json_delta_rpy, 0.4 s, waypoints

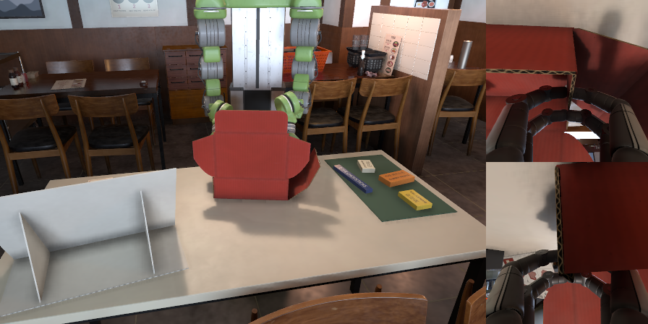R 557 -138 68, 83 -1 -56, 4 100 4, 6, tips 18 -9 129, 18 13 128, -18 5 129, -18 -5 128. L 561 106 48, 50 0 -87, 1 100 0, 0, tips 18 8 130, 18 -6 130, -18 -6 128, -18 5 128. Base. Camera 1633 5 622, -90 -4 -44, -4 100 -1

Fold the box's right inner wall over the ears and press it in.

{"right": {"position": {"x": -2.5, "y": -0.7, "z": -28.2}, "rotation": {"roll": 0.1, "pitch": 10.8, "yaw": -0.4}, "grip": 0.00, "thumb": {"thumb_x": 0.7, "thumb_y": 11.2, "thumb_z": -6.5}, "index": {"index_x": 0.0, "index_y": -14.4, "index_z": -7.3}, "middle": {"middle_x": 0.0, "middle_y": -18.0, "middle_z": -11.3}, "ring": {"ring_x": 0.0, "ring_y": 16.9, "ring_z": -11.2}}, "left": {"position": {"x": -1.4, "y": 0.6, "z": -9.9}, "rotation": {"roll": -0.2, "pitch": 1.2, "yaw": 0.1}, "thumb": {"thumb_x": 0.2, "thumb_y": -9.0, "thumb_z": -6.0}, "index": {"index_x": 0.0, "index_y": 12.9, "index_z": -7.4}, "middle": {"middle_x": 0.0, "middle_y": 12.6, "middle_z": -6.5}, "ring": {"ring_x": 0.0, "ring_y": -12.5, "ring_z": -6.0}}, "base": {"forward": 0.0, "left": 0.5, "turn_left": 0.0}}
